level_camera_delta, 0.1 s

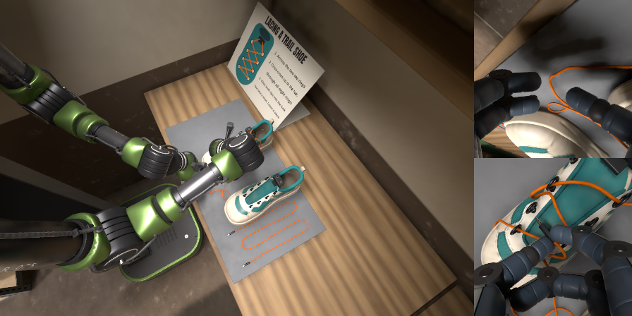R -25 691 337, 10 91 41, 98 -3 -17, 0, tips 0 -7 144, 12 6 145, -12 -21 97. L -125 756 230, 30 91 -30, 34 19 92, 21, tips 0 20 129, 12 -18 131, -12 -18 131. Base. Camera 800, 0 91 41, 100 0 0

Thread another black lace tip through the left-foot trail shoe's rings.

R500500500t500505497i500491496m500499500 L509501500497478495501t500500500i500500500m500500500 B500500500
